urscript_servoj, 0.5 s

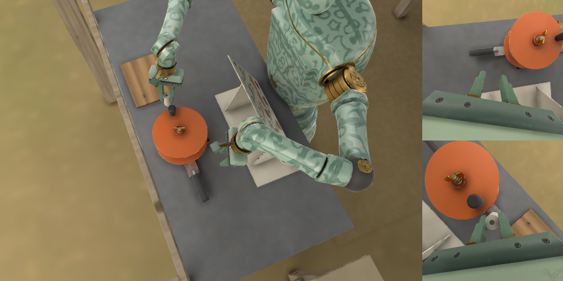R joints 103 18 -89 75 -112 86 -28, 601 -21 159, 18 30 -94, 87 -50 1, 25. L joints 128 62 -107 113 -111 90 3, 508 283 222, 32 -12 -94, -34 -94 0, 32. Torso joints 292. Base. Camera 695 584 1276, -15 -33 -93, -93 37 2
servoj([1.7933, 0.3139, -1.5574, 1.3149, -1.9511, 1.4966, -0.4802]) # right
rq_move(196) # right
servoj([2.2302, 1.0878, -1.8627, 1.9658, -1.9388, 1.5759, 0.0563]) # left
rq_move(181) # left
set_torso([0.292])
set_base([0.000, 0.000, 0.0000])

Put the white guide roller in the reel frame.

servoj([1.7738, 0.3169, -1.5620, 1.3237, -1.9604, 1.4769, -0.4675]) # right
rq_move(252) # right
set_base([0.000, 0.000, 0.0005])
